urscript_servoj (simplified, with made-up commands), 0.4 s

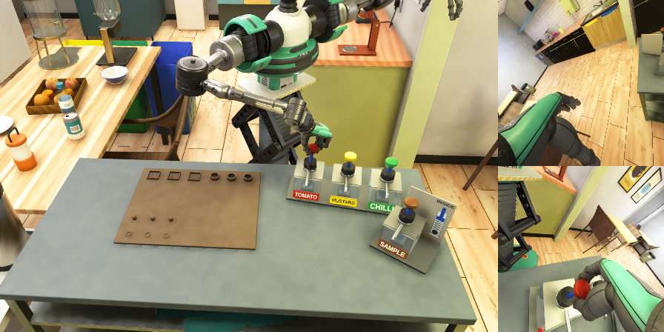R joints 108 76 -112 108 125 -63 -65, 403 -247 174, 0 0 -100, 7 100 0, 17, tips 17 31 123, 23 63 125, 8 61 124, -10 44 56, -22 42 51. L joints 112 86 -63 109 92 -99 23, 380 400 464, 0 0 -100, -100 0 0, 96, tips 15 12 123, 21 -106 124, 4 -106 125, -13 -107 122, -28 -104 102. Torso joints 338. Base. Camera 1083 -1080 985, -59 49 -64, 65 76 -1
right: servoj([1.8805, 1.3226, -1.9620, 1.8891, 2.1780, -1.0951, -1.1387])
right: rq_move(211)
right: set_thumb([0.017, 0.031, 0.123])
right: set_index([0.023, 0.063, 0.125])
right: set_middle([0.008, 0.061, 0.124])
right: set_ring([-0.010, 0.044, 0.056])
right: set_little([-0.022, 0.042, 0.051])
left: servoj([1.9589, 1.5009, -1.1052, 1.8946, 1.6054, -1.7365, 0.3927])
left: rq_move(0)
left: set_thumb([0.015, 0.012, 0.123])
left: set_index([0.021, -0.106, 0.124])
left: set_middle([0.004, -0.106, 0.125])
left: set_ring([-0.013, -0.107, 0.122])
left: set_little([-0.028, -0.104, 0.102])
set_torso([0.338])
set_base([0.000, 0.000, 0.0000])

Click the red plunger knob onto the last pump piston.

right: servoj([1.8802, 1.3236, -1.9635, 1.8920, 2.1727, -1.0985, -1.1330])
right: rq_move(243)
right: set_thumb([0.017, 0.032, 0.122])
right: set_index([0.022, 0.063, 0.124])
right: set_middle([0.008, 0.060, 0.123])
left: servoj([1.9587, 1.5012, -1.1054, 1.8956, 1.6054, -1.7364, 0.3933])
set_base([0.000, 0.000, -0.0001])
